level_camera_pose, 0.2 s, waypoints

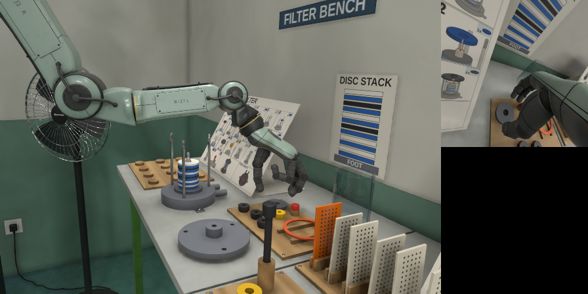R 149 298 820, -1 100 0, 99 1 -13, 61, tips 19 16 149, 31 96 150, 8 97 150, -14 48 79. Base. Camera 353, 0 23 97, 100 -1 0
R537575455499600500599501487061t500500500i500500500m500500500r500500500 B500500500

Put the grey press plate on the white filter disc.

R538575455500600500599500486061
